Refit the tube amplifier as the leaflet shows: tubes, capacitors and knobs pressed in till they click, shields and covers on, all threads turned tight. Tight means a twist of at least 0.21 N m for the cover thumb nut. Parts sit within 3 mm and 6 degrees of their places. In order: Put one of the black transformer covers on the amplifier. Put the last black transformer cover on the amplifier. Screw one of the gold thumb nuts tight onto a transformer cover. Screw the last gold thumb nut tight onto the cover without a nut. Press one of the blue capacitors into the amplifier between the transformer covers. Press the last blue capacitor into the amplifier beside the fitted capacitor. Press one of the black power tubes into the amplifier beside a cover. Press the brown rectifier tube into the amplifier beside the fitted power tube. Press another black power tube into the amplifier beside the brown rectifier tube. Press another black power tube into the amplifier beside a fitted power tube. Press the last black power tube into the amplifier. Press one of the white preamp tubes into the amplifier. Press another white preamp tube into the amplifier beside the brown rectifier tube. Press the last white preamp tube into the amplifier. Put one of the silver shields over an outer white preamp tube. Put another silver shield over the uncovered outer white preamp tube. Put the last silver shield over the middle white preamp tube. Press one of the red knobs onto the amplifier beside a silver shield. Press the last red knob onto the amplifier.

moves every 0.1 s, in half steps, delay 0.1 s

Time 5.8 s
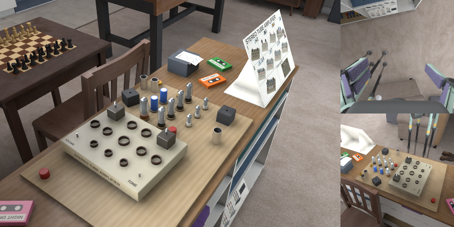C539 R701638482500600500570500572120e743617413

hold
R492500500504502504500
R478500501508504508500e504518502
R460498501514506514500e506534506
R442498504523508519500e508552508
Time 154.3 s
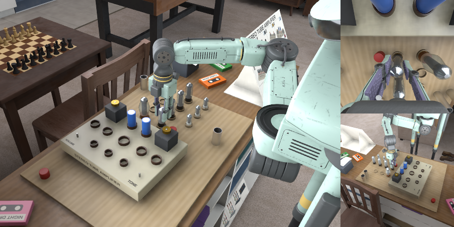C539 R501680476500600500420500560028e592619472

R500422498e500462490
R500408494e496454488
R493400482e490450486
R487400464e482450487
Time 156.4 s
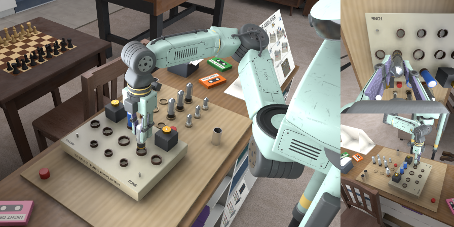C539 R486660428500600500420500560028e565608471

R502506500
R502514500
R502520500
R500520500
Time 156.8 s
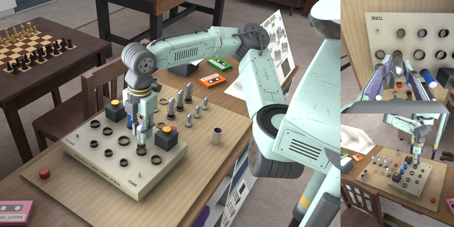C539 R486662428500600500420500560028e566607471

R500520500
R500522500
R500524500
R500522500
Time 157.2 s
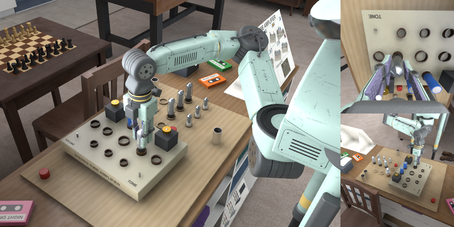C539 R486666428500600500420500560028e565610472

R502520500
R502518500
R502508500
R502496500e504494498
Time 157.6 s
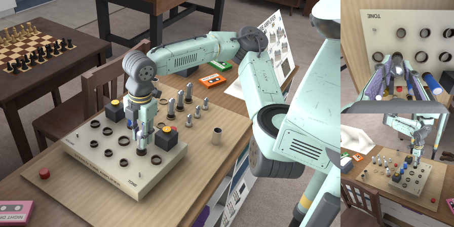C539 R486667428500600500420500560028e565610472

R502494500e504490496
Re502492498
hold
hold
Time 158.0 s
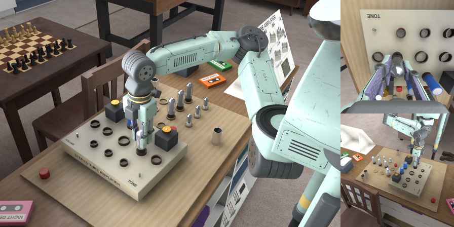C539 R486667428500600500420500560028e565610472

R502496498500500500511
R502498500
R500500500
hold
